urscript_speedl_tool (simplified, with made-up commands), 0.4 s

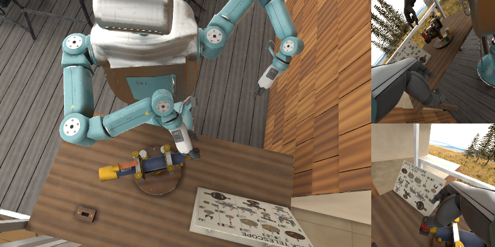R 59 807 204, 50 87 2, 4 0 -100, 27, tips 15 18 124, 15 76 125, 7 43 73. L 344 898 489, 0 100 0, 56 0 83, 33, tips 15 -14 124, 15 -80 125, 6 -44 74. Base. Camera 1122, 2 94 34, 100 -2 0

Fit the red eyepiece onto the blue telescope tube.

right: speedl(in_tool([0.011, 0.000, -0.021, 0.00, 0.00, 0.00]), a=5)
right: rq_move(182)
right: set_thumb([0.000, 0.000, 0.000])
right: set_index([0.000, 0.000, 0.000])
right: set_middle([0.000, -0.001, 0.003])
left: speedl(in_tool([0.000, 0.000, 0.000, 0.00, 0.00, 0.00]), a=5)
left: rq_move(166)
left: set_thumb([0.000, 0.000, 0.000])
left: set_index([0.000, 0.000, 0.000])
left: set_middle([0.000, 0.000, 0.000])
set_base([0.000, 0.000, 0.000])
